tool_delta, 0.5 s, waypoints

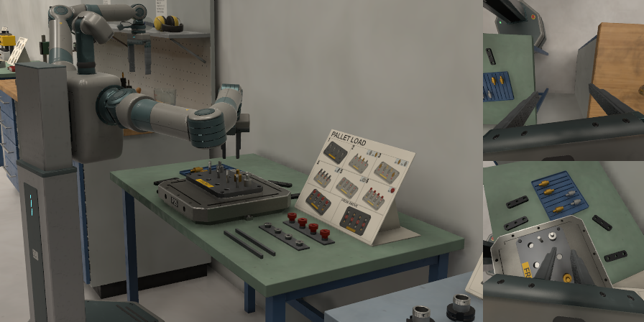R -39 531 2259, -1 88 47, 100 0 1, 36. L -461 309 2979, 0 100 0, -63 0 78, 128. Base. Camera 703, 0 24 97, 100 0 0

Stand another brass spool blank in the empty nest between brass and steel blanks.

R629452548489449538503 L500501500500500500500 B500500500
